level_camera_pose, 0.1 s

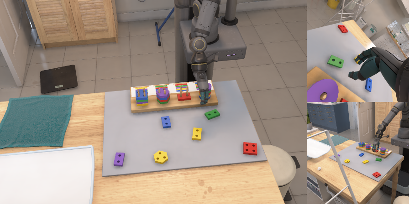R 155 960 980, 0 100 -1, 5 -1 -100, 37, tips 13 15 105, 18 64 106, 3 64 105. Base. Camera 1813, -4 70 71, 100 5 0
R539740495500600499505499400037t500500500i500500500m500500500 B500500500

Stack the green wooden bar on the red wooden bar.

R544745493500600500519500402050t500493500i500506500m500507500
